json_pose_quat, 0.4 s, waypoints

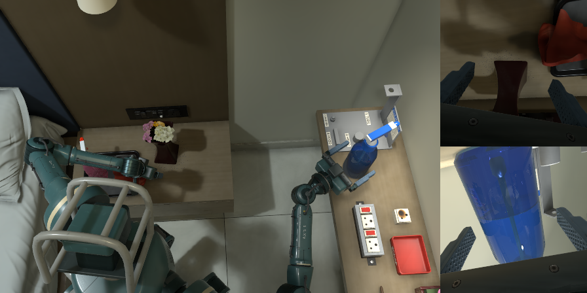R 721 -292 889, 96 -28 3, 28 96 0, 110. L 341 333 525, 31 12 -94, -36 93 0, 100. Base. Camera 57 -359 2110, 31 31 -90, 65 -76 -3
{"right": {"position": [0.721, -0.292, 0.889], "rotation": [0.709, 0.100, 0.691, -0.102], "gripper": 0.110}, "left": {"position": [0.341, 0.333, 0.525], "rotation": [0.167, -0.179, 0.969, 0.032], "gripper": 0.100}, "base": [0.000, 0.000, 0.000]}

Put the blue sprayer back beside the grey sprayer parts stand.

{"right": {"position": [0.664, -0.273, 0.899], "rotation": [0.709, 0.100, 0.691, -0.101]}}
